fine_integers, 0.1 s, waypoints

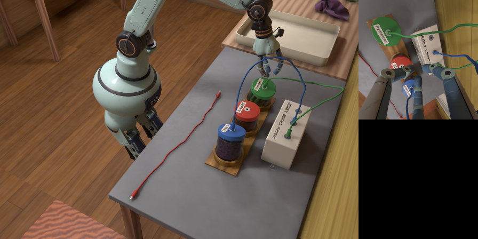R 571 38 300, 32 0 -95, 62 -75 22, 20, tips 0 -17 147, 16 9 147, -16 9 147. Base. Camera 775 -1044 1106, -34 61 -71, 88 48 0
57114,3788,29995,27957,10523,4649,1995,0,-1672,14689,1618,929,14701,-1608,922,14701,0,0,0

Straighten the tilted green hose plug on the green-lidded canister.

52853,6179,29167,28018,10603,4382,922,0,-1072,14689,1118,629,14701,-1108,622,14701,6,-20,-8
